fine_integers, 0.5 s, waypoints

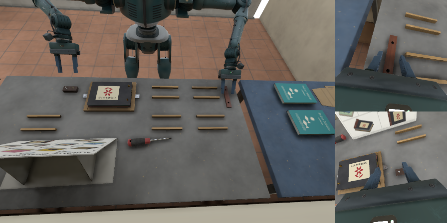R 453 -358 997, 70 1 -71, 1 -100 0, 60. L 481 466 887, 76 -3 -65, -5 -100 -2, 48. Base. Camera 1033 54 1583, -51 8 -85, 4 100 7
45327,-35775,99676,-29022,-58,-11882,6000,48119,46558,88686,28432,-837,13165,4753,0,0,0

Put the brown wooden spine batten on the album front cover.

45313,-35777,99671,-29018,-60,-11886,6000,48151,46509,87287,28433,-834,13166,4753,0,13,-1
